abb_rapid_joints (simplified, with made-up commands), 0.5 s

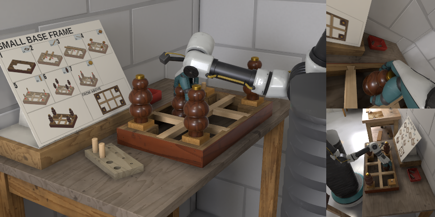R joints 13 21 91 -11 -84 58, 466 -447 75, 0 0 -100, 50 -87 0, 75, tips 15 2 125, 24 92 125, 6 92 126, -10 40 66, -21 39 59. Torso joints 404. Base. Camera 178 949 566, 23 -91 -34, -97 -24 -1
MoveAbsJ [12.7,20.8,90.7,-11.2,-83.6,58.4], v10, fine, tool0;
g_MoveTo 74.8;
Set_thumb [15.4,2.3,124.6];
Set_index [23.7,92.3,125.5];
Set_middle [6.0,91.8,125.5];
Set_ring [-10.3,40.4,66.3];
Set_little [-21.2,39.4,59.0];
Set_torso [404.4];
Set_base [0.0,0.0,0.0];

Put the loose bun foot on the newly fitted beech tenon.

g_MoveTo 60.5;
Set_thumb [15.4,6.7,124.5];
Set_index [23.7,83.1,125.5];
Set_middle [6.0,82.2,125.5];
Set_little [-21.5,39.6,58.6];
Set_base [-0.1,0.0,0.0];
